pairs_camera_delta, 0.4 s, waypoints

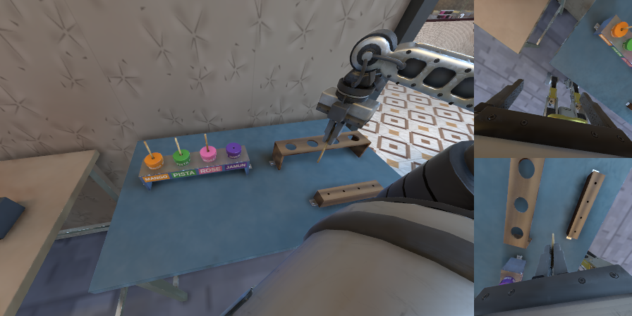R 253 -53 463, 0 70 72, 66 54 -53, 5. L -336 48 152, 0 70 72, 82 -41 40, 110. Base. Head -35 46. Camera 494, 0 -70 -72

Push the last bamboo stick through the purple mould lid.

R: position x=-144 y=-44 z=+8 rotation rx=+0.2 ry=-0.1 rz=+0.3 grip=-5 | L: position x=+0 y=+0 z=+0 rotation rx=+0.0 ry=+0.0 rz=+0.0 | base forward=+0 left=+0 turn_left=+0.0
